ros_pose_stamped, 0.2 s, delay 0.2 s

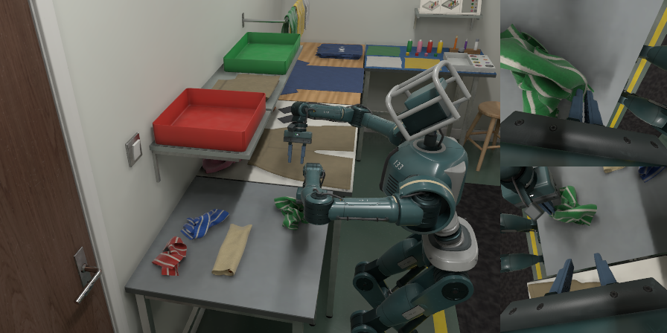R 495 -198 151, 0 42 -91, 100 0 0, 39. L 405 -4 16, 0 0 -100, -100 -1 0, 6. Base. Camera 267 1436 1095, 22 -83 -51, -97 -24 -3
right_pose: {position: {x: 0.4951, y: -0.1985, z: 0.1514}, orientation: {x: -0.690, y: -0.690, z: -0.154, w: 0.153}}
right_gripper: {position: 0.0393}
left_pose: {position: {x: 0.4049, y: -0.0040, z: 0.0163}, orientation: {x: 0.710, y: -0.705, z: 0.000, w: 0.000}}
left_gripper: {position: 0.0056}
base: {forward: 0.0000, left: 0.0000, turn_left: 0.000}

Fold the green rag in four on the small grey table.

right_pose: {position: {x: 0.4957, y: -0.1985, z: 0.1510}, orientation: {x: -0.690, y: -0.690, z: -0.154, w: 0.153}}
left_pose: {position: {x: 0.4082, y: -0.0040, z: 0.0132}, orientation: {x: 0.710, y: -0.705, z: -0.002, w: 0.000}}
left_gripper: {position: 0.0052}
base: {forward: 0.0001, left: 0.0001, turn_left: 0.000}
